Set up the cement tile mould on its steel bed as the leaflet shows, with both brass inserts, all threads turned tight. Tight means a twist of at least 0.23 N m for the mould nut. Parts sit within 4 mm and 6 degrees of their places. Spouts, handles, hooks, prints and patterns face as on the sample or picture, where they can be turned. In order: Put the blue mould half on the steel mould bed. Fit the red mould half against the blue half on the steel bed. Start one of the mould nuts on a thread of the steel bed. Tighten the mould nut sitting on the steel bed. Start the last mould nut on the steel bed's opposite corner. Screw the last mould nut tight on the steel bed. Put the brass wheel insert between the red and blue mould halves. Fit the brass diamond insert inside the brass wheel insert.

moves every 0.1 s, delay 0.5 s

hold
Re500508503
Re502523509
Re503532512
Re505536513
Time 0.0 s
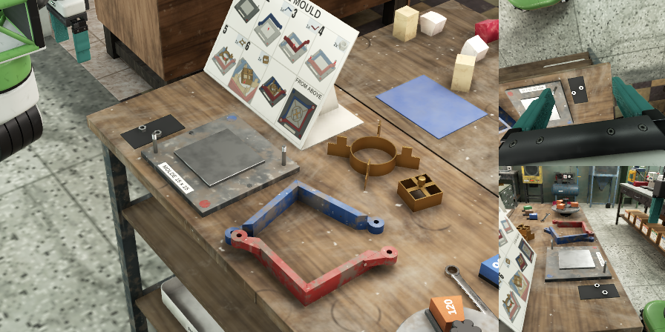C539 R402726629500600500443500582094e327680598

Re508535513
Re509534512
Re511530511
hold
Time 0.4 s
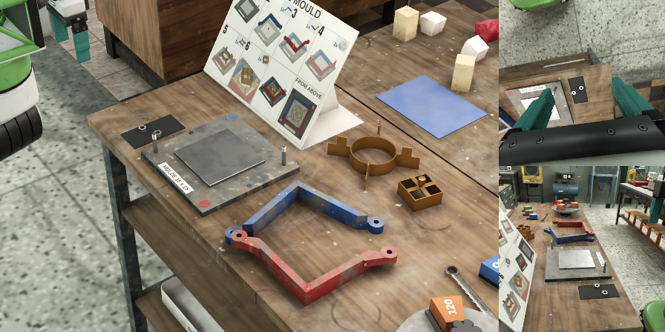C539 R402726629500600500443500582094e327687601

Re503508503
hold
hold
hold
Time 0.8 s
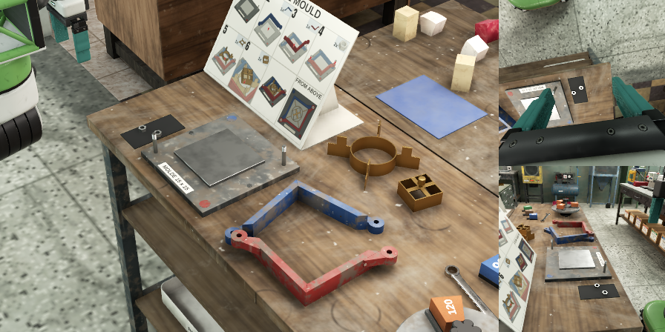C539 R402726629500600500443500582094e331701605

R506505500500501500460e500494500
R513512500500502500460e504494503
R521521500500505500460e513507510
R528528500500508500460
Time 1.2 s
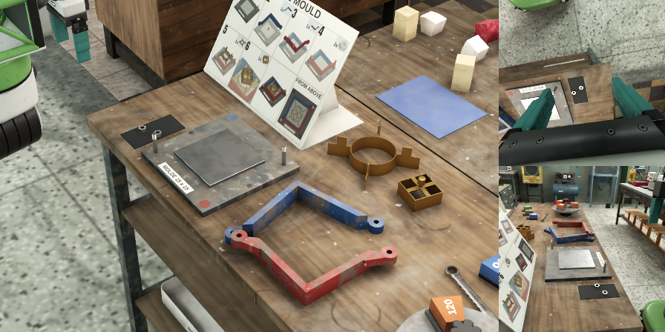C539 R402726629500600500443500582094e331704606

R536534499500511500463
R540534498500512500500e530524518
R542534495500513500500e535524518
R543532493500514500500
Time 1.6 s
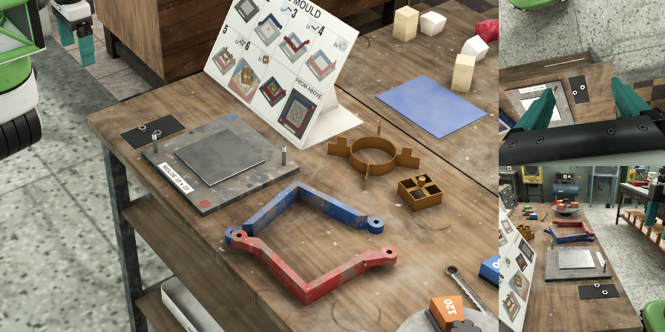C539 R407731629500600500445500584082e334703608

R545529490500514499500
R546526488500514499500e535506514
R547524486501514500500e538501514
R547520484501514500500e541497513
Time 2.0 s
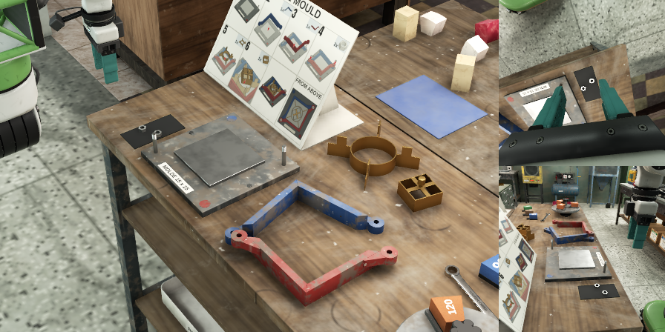C539 R423745628500600500460500592046e346713615

R548518481500514499500e543499511
R548515479500514499500e544500509
R548513477500513500500
R548510476500513500500
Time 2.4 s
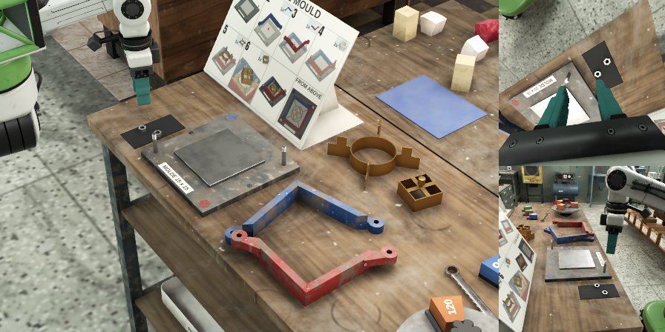C539 R442757624500600500480500598045e362716621

R547508475500513499500
R547506474500513499500
R547504472500512500500e551497496
R547503471500512500500
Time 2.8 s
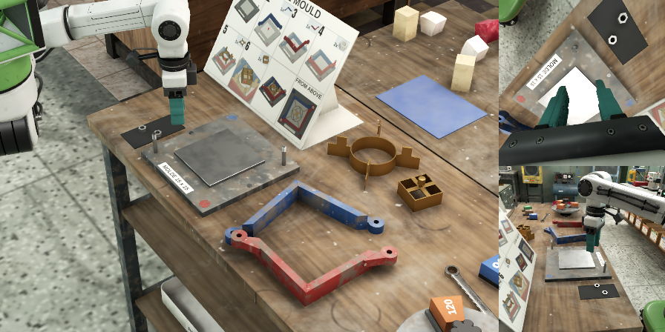C539 R462764615500600500499500600045e381716625

R546501471500512499500
R546501470500512499500
R546501470500512500500
R546501470500513500500e549494481
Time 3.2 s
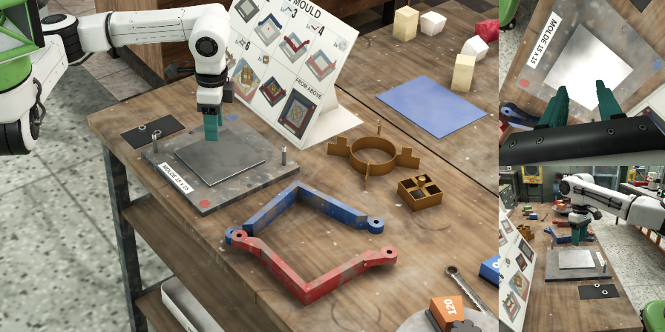C539 R482767604500600500518500598045e402717625

R546500471500513499500
R545500471500512499500
R545503471500511499500
R542505473501511499500
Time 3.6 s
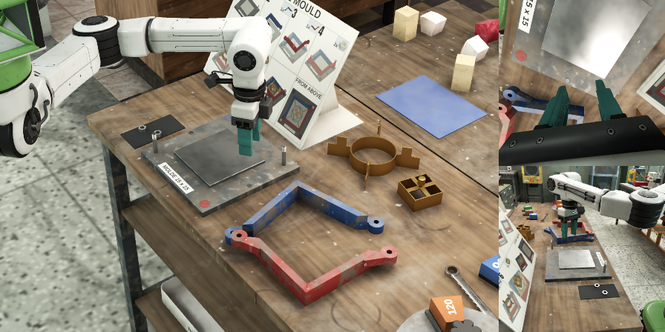C539 R501767592499600500535501594045e424717619

R533511479501511499500e531499476
R523516485500510500500
R513517493500507500500
R505515497500505499500
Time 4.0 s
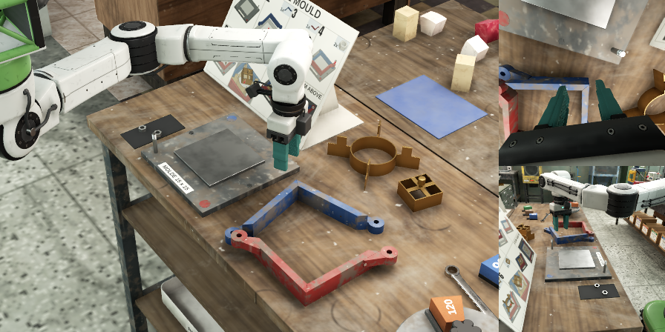C539 R520768580500600499551501586045e443715609

R500508500
R499503500
R500500500500500500500
hold
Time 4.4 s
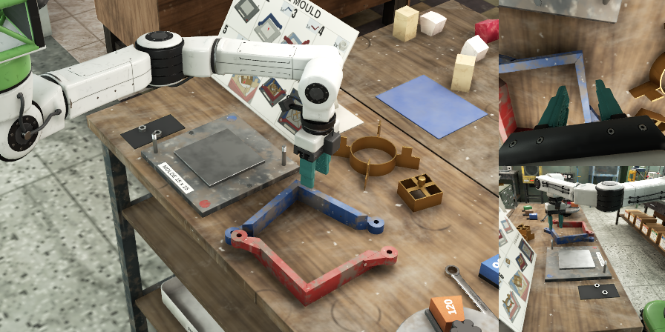C539 R531774573499600500562501578045e453716601

hold
R499506500500500500485
R499513500
R499520500
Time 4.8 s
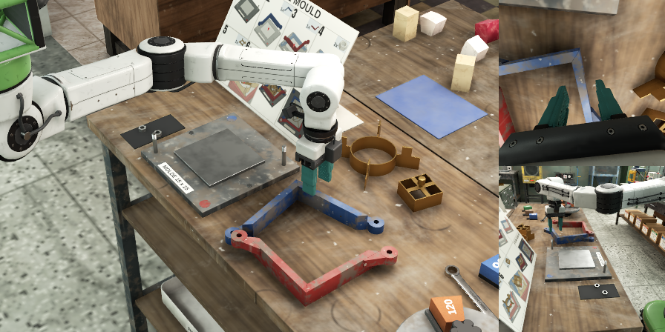C539 R531776573500600500564500577045e453718601

R499521500
R499519499
R500514500
R500507500
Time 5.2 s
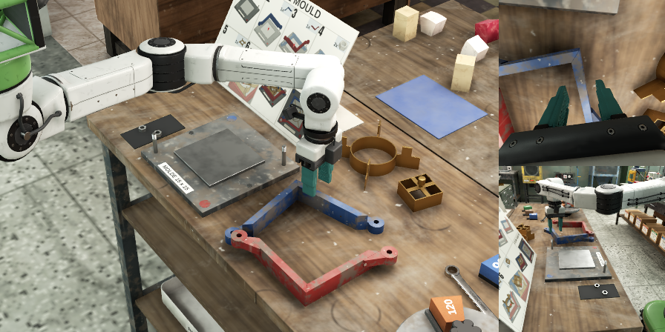C539 R531779573500600500564500577045e453719600

hold
hold
R500500499500500500470
hold
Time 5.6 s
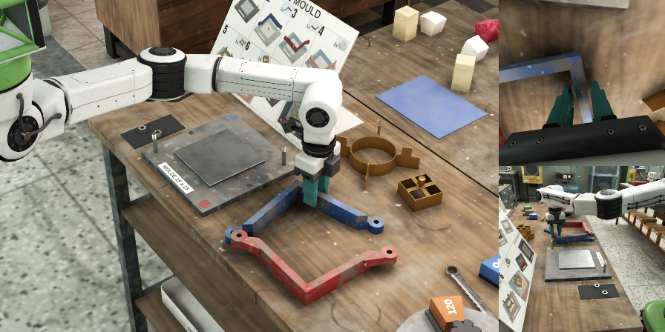C539 R530786573500600500564500577030e452724600

hold
R500499500
hold
hold
hold
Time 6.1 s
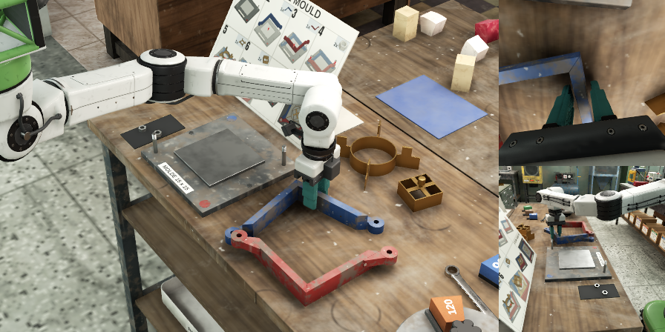C539 R530787573500600500564500577030e452724599

hold
hold
hold
R498501503
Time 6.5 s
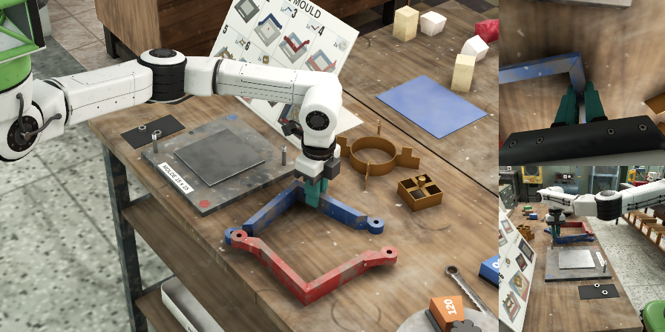C539 R531787573500600500564500577015e452724599

R496501506
R494501508
R495501507e494497506
R497501504
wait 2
R499499501
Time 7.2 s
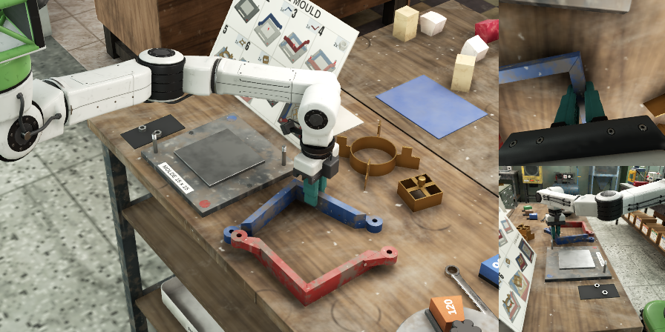C539 R529787575500600500564500577015e451724601

R499494501e499494500
R499486501e500486500
R500476499500500500500e501478500
R500468499e501475501
R500470499499500501500e501476500
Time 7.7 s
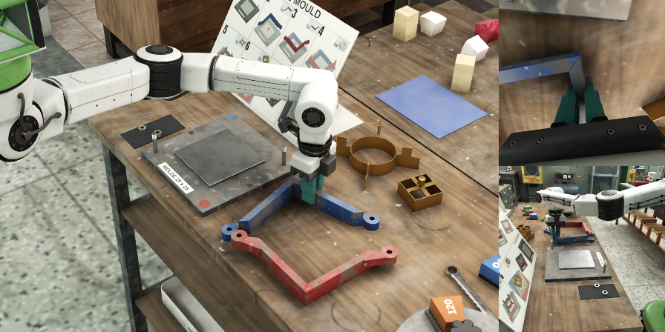C539 R529787576500600500564500577015e450723602

R499473500e501478500
R500479500e500481500
R500481500e500483500
R500482499499500501500e500483499
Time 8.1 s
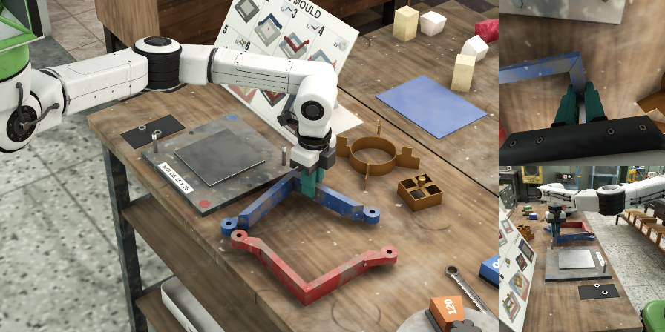C539 R529779576501600501564499577015e450716602

R499480499e500481499
R499476499e500478500
R499478500e500479500
R500478500e500479500
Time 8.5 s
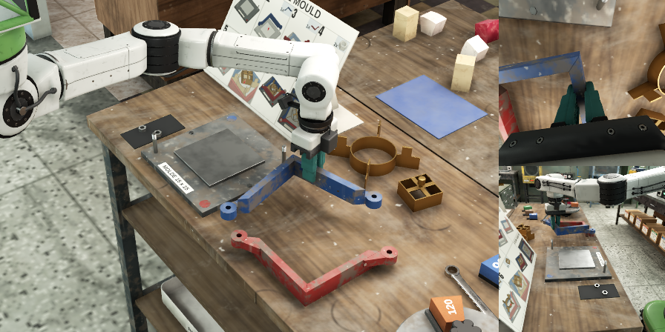C539 R529771576500600501564499577015e450708602

R500480500e501480499
R500484499e500483499
hold
hold
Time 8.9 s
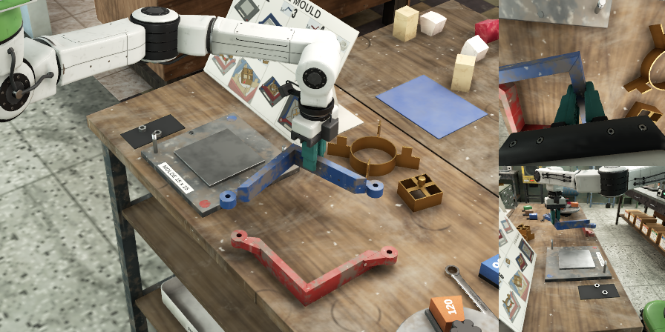C539 R529762576500600501564499577015e450699602

hold
hold
hold
R498497501
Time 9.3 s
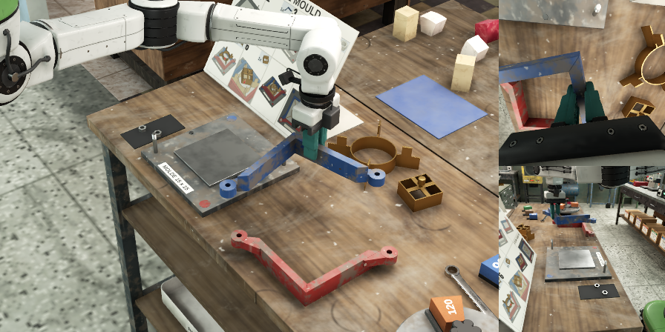C539 R529757576500600501564499577015e450693602

R495497506499501501500
R490498513499502501500
R483499522499503501500
R478500529499504501500
R473500537499504501500e469500521
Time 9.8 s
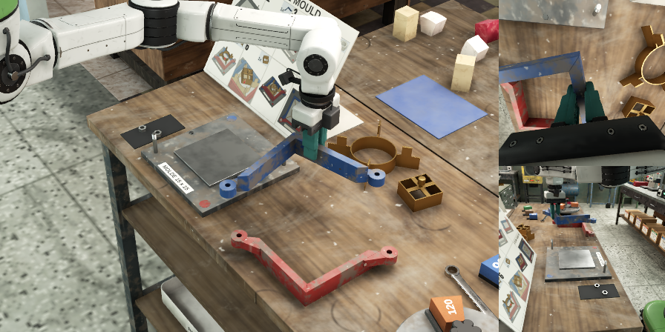C539 R529757576500600501564499577015e450693602

R471500540499505501500e466499521
R469500542499505501500e465499520
R469501541499505501500e466500518
R469500542499505501500e466499516
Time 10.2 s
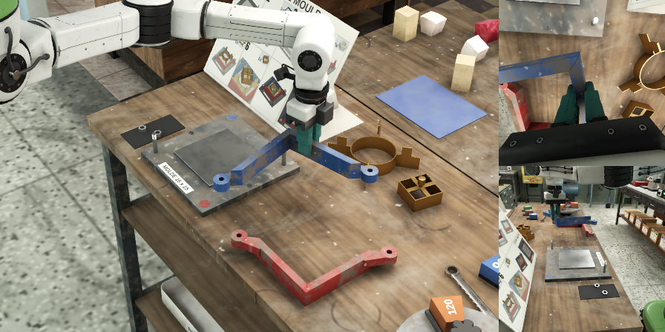C539 R524758583500600501567500574015e443694607

R469500542499505501500e467498514
R470500542499505502500e469499511
R470501541499505502500e471501509
R473503537499505501500e475501507
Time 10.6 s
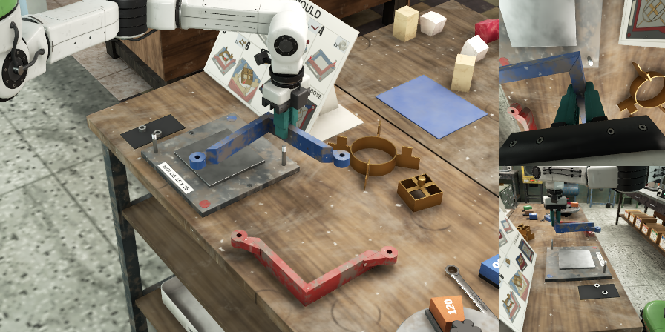C539 R512759599500600500572500569015e429694615

R478505530499504501500e479500505
R486507519499503501500e489502502
R492507509499502501500e495501501
R497504503
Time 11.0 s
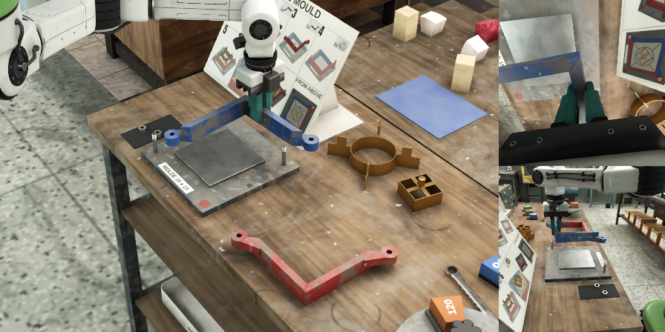C539 R499760617500600500578501563015e416695620

R499499501500501501500
hold
hold
hold
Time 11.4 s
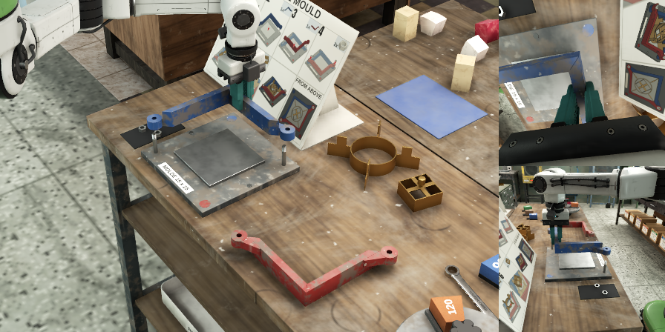C539 R491764628500600499581501558015e410696622

hold
hold
hold
R499497499
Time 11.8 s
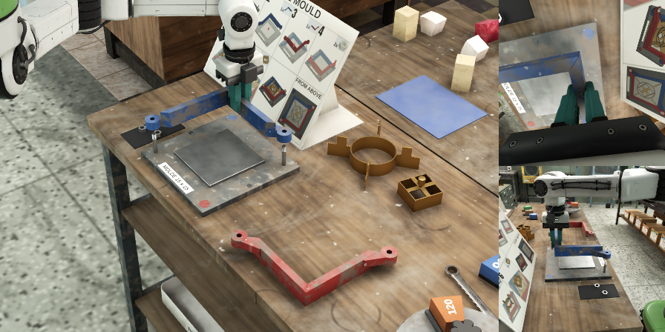C539 R491765629500600499582501557015e409696622

hold
R500497499
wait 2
R499500500
R499503500
R499505499
R499505499
R499505499
R499504500
R500503499
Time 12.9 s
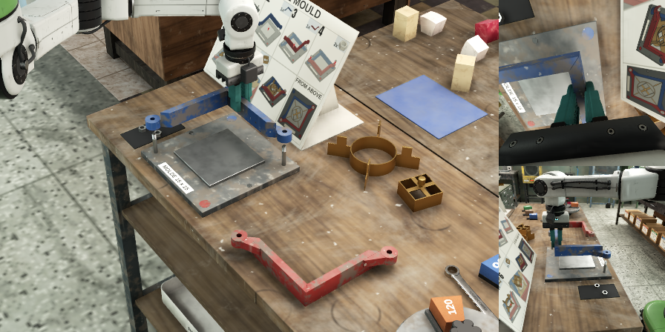C539 R491765629500600499582501557015e410696622

R500503499
hold
R499499500
hold
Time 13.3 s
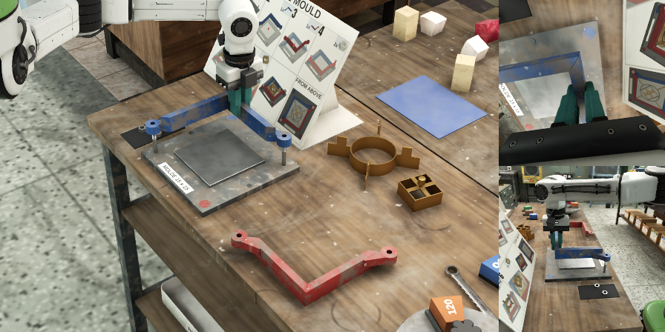C539 R491768628500600499582501557015e410698621

hold
R500494499
R499490499
R499487499
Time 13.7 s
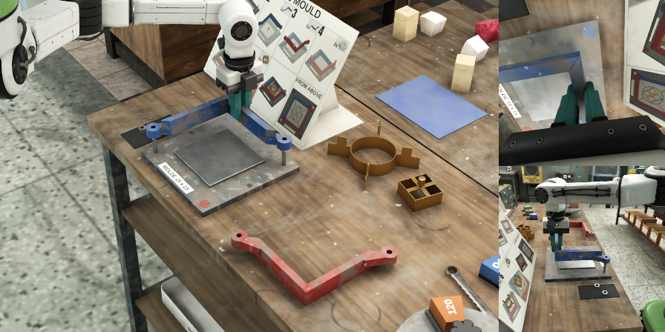C539 R491770628500600499582500557015e410699621

R499487500
R500488500
R500490500
R500493499
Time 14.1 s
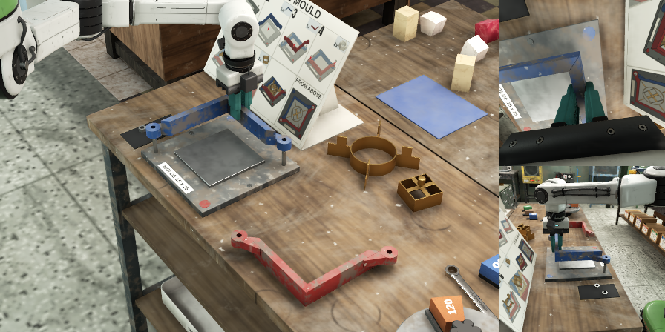C539 R491769628500600499582501557015e410698621

hold
R499497500
hold
hold
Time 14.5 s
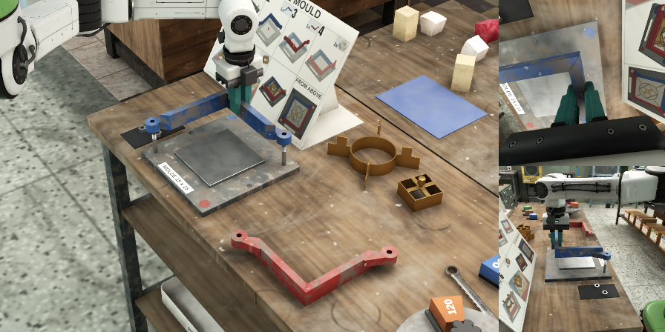C539 R491765628500600499582501557015e410696622

hold
R500500499
R500503499
R500505500
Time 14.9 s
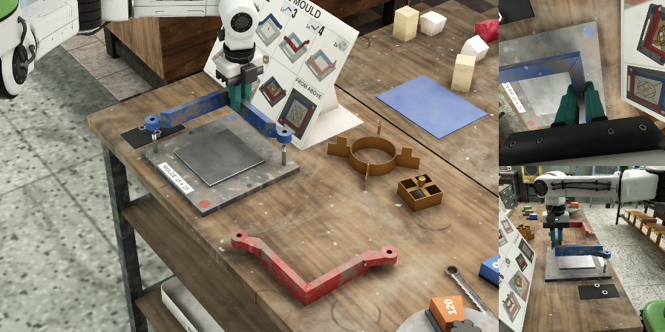C539 R491765628500600499582501557015e409696622

R499505500
R499505499
R499504499
R499503499
R500503499
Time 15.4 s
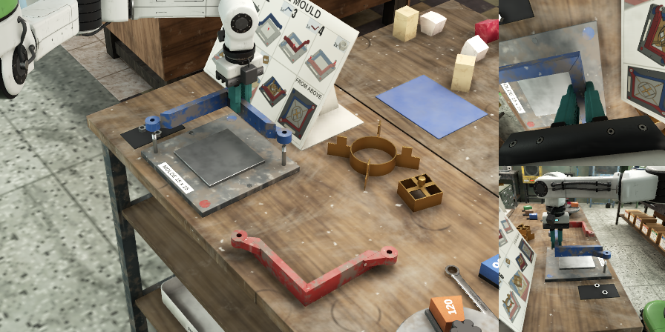C539 R491766628500600499582501557015e410697621

hold
R499499500
hold
hold
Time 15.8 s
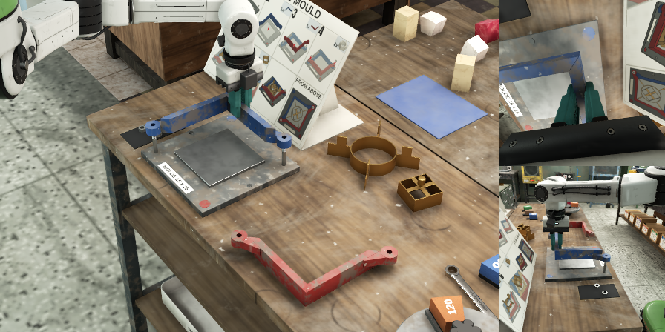C539 R491769628500600499582501557015e410699621

hold
R500505499e501500499
R500514499e502505497
R499521499e503509496
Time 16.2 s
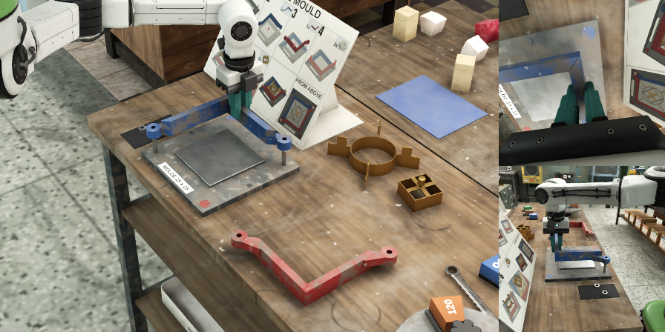C539 R491770628500600499582501557015e410700621

R499522499e503512495
R500519499e503511495
R500513499e503507496
R499506500e502500499
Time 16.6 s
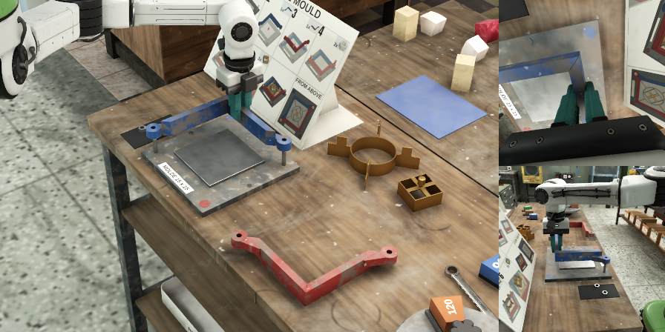C539 R491772628500600499582500557015e410701620

hold
hold
R500497499
hold
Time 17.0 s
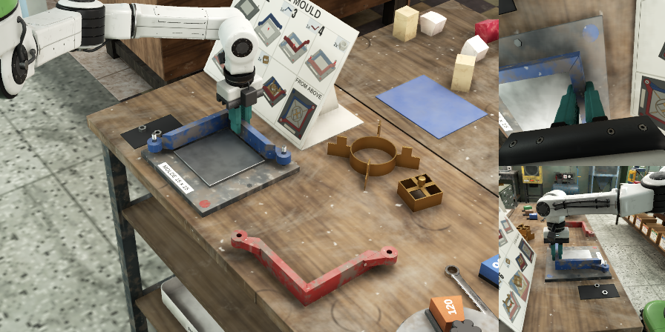C539 R491782628500600499582501557015e411705619

R500499499500500500521
hold
hold
hold
hold
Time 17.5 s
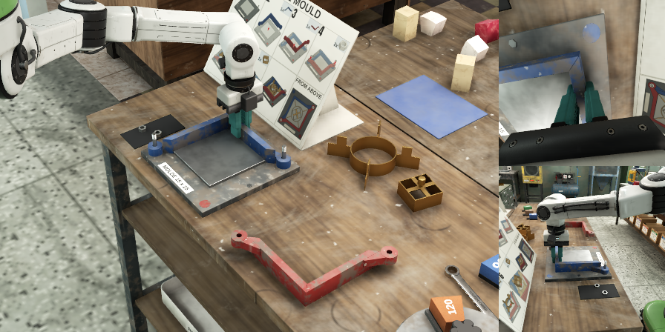C539 R491783628500600499582501557015e411705619

hold
hold
hold
hold
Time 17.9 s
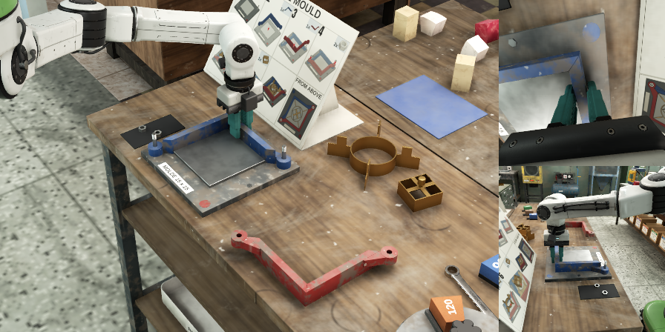C539 R491783628500600500582500557030e411705619

hold
R500491500
R500481499500500500509
R501468496
R502462488
R506470471e502485504
R509484455
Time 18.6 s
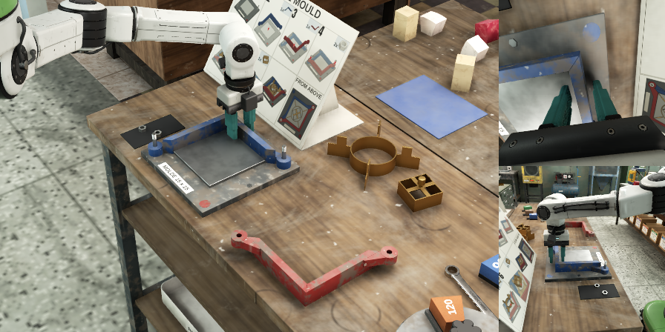C539 R491782628499600499582501557036e411705619

R511495445
R511498443
R511500443e520503493
R512500444
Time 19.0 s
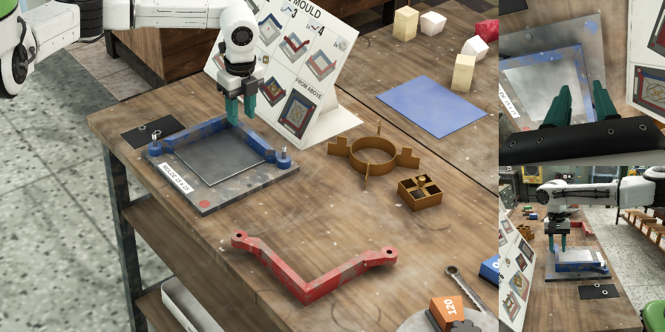C539 R492769623500600500582500557044e410698621

R512500444
R511500443
R511499443
R512499444e531503484
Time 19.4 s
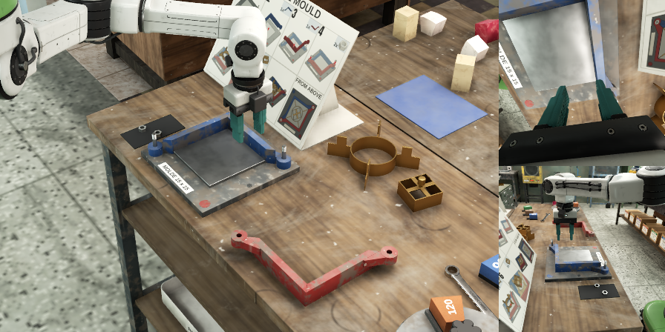C539 R497767600500600500582500557045e417700619

R512500444e533502481
R511500444e534503478
R511499443e533504476
R511500444e534504473
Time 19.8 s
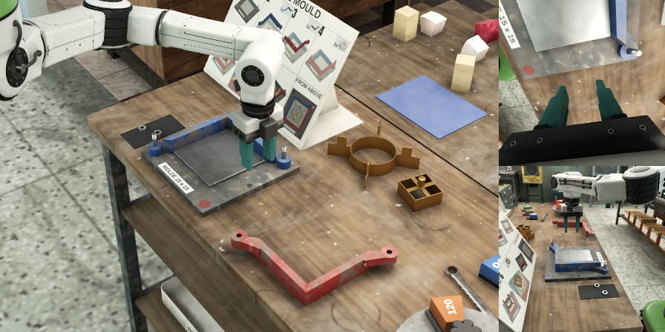C539 R502767576500600500582500557045e428702613

R512500444e534504470
R511500444e533504467
R511500444e531503466
R511503447e529502465
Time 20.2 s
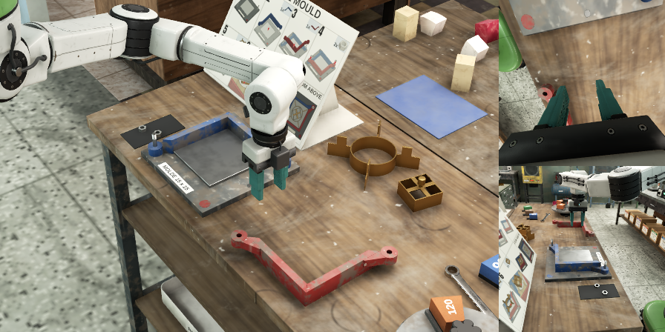C539 R506767553499600500582501557045e442703605

R509509457
R506515469
R503517484
R501516493
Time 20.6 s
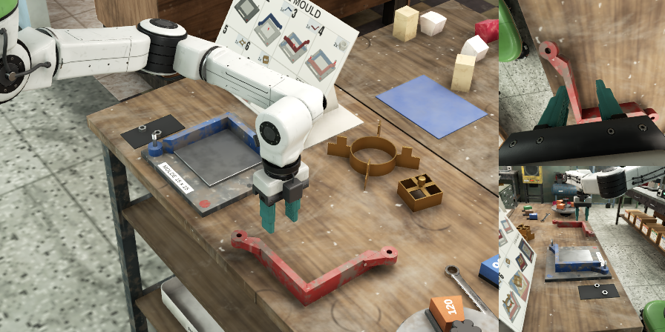C539 R511767530499600500582501557045e456705591

R500509499
hold
hold
hold
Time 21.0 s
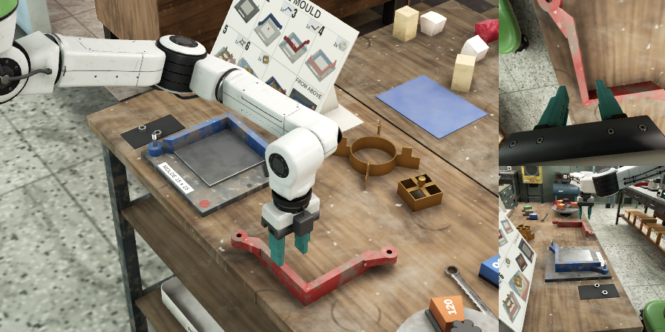C539 R514773516499600500582501557045e463707581

hold
hold
R500500500
hold
hold
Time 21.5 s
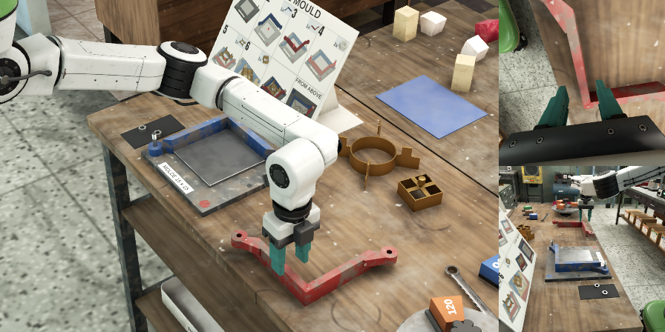C539 R514775516500600500582501557045e463709580

R500507500500499499485
R500514501
R500520501
R500522500
R500520499
R500514500501500500500
R499507500
hold
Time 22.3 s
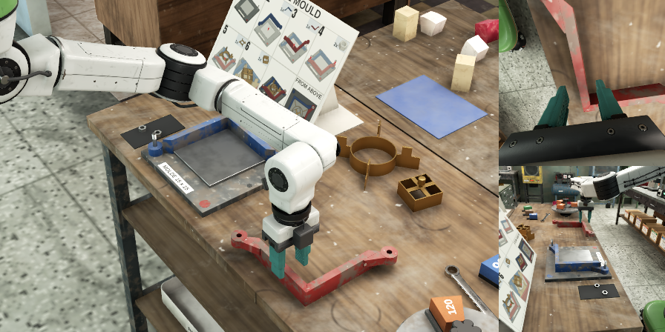C539 R514779516500600500582500558045e461711580

R500500500
R500500500500500500470
hold
hold
